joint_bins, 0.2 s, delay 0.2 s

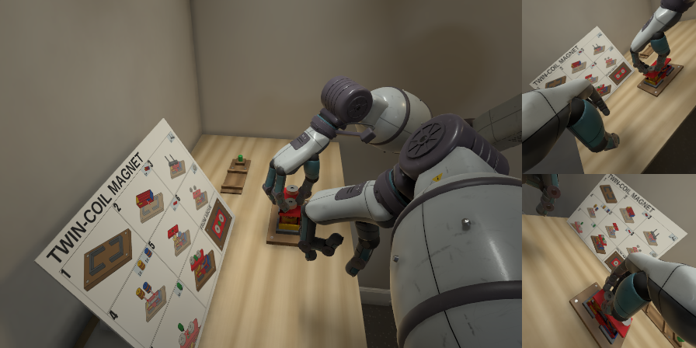R joints 37 37 -24 119 43 -79 6, 625 -162 90, 1 1 -100, 84 55 1, 19, tips 22 39 152, 33 79 154, 8 79 154. L joints 81 47 -81 137 35 -87 77, 520 59 154, 1 0 -100, -98 18 -1, 29, tips 22 -24 154, 22 -92 155, 9 -54 92. Torso joints 525. Base. Camera 523 478 570, 22 -81 -54, -96 -27 0

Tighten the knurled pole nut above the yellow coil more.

125 120 127 135 95 114 163 9 128 130 127 128 127 128 128 126 127 128 128 128 128 128 128 128 63 128 128 128 128 128 128 128 128 128 128 128 128 128
